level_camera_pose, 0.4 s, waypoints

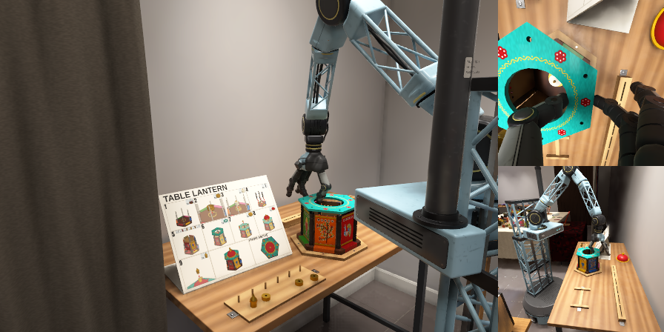R 238 405 1298, 0 100 0, -65 0 76, 38, tips 0 -32 175, 30 95 176, 0 29 178, -30 101 174. Base. Camera 1377, 0 21 98, 100 2 0
R560601574500600500435500576038t500500500i500500500m500500500r500500500 B500500500

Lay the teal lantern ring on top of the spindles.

R559604574500600500435500576024t500524492m500464485r500506497
